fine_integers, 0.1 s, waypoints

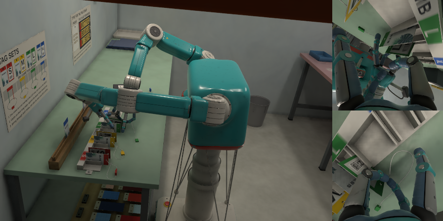R 431 7 26, 15 0 -99, -99 -6 -15, 0, tips 0 -6 111, 75 0 122, 0 6 112, -75 0 122. L 480 54 98, -70 -33 -64, 68 0 -74, 13, tips 0 13 111, 96 0 109, 0 -13 111, -96 0 109. Base. Camera 227 1302 788, 0 -89 -46, -100 -5 8
43130,745,2568,-22119,20771,-1632,0,0,-568,11136,7519,0,12210,0,614,11154,-7543,0,12189,47954,5374,9755,-16806,-19447,11093,1276,0,1333,11107,9593,0,10887,0,-1283,11133,-9581,0,10888,0,0,0

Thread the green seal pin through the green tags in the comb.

43113,1000,2561,-22115,20767,-1631,0,0,101,10617,7483,0,12226,0,-258,10477,-7533,0,12197,47961,5374,9749,-16804,-19447,11094,1338,0,1424,11137,9583,0,10837,0,-1265,11151,-9595,0,10850,-4,5,-8
